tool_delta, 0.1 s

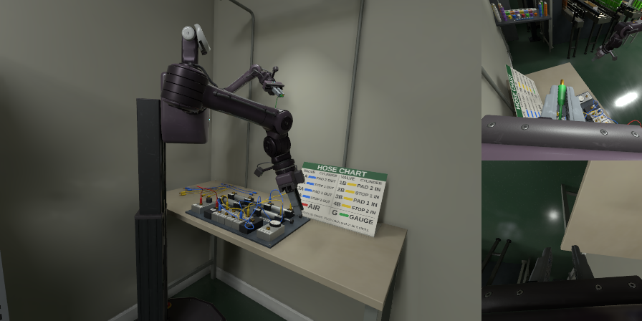R 188 263 714, 36 92 -14, 37 0 93, 30. L 209 -143 1358, 33 50 -80, -92 0 -39, 11. Base. Camera 1339, 1 16 99, 100 -4 0

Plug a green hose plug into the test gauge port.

R500500500 L500500500500500500489 B500500500
